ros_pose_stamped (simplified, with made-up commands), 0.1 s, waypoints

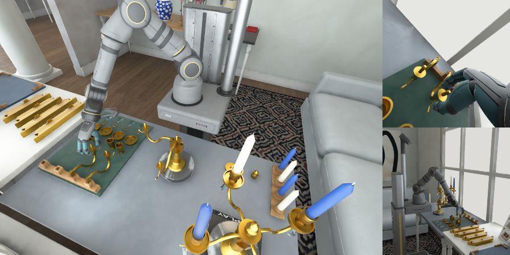R 423 -274 79, 6 0 -100, 100 0 6, 38, tips 12 14 105, 20 65 105, 6 64 105. Base. Camera 721 212 656, -69 -20 -70, -34 94 7
pose: {position: {x: 0.4227, y: -0.2741, z: 0.0788}, orientation: {x: 0.707, y: 0.707, z: 0.023, w: 0.020}}
gripper: {position: 0.0382}
thumb: {thumb_x: 0.0122, thumb_y: 0.0136, thumb_z: 0.1045}
index: {index_x: 0.0196, index_y: 0.0645, index_z: 0.1053}
middle: {middle_x: 0.0057, middle_y: 0.0644, middle_z: 0.1052}
base: {forward: 0.0000, left: 0.0000, turn_left: 0.000}

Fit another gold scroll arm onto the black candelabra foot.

pose: {position: {x: 0.4241, y: -0.2737, z: 0.0611}, orientation: {x: 0.704, y: 0.710, z: 0.020, w: 0.019}}
gripper: {position: 0.0393}
thumb: {thumb_x: 0.0124, thumb_y: 0.0130, thumb_z: 0.1047}
index: {index_x: 0.0205, index_y: 0.0652, index_z: 0.1052}
middle: {middle_x: 0.0057, middle_y: 0.0642, middle_z: 0.1052}
base: {forward: 0.0009, left: 0.0005, turn_left: -0.001}
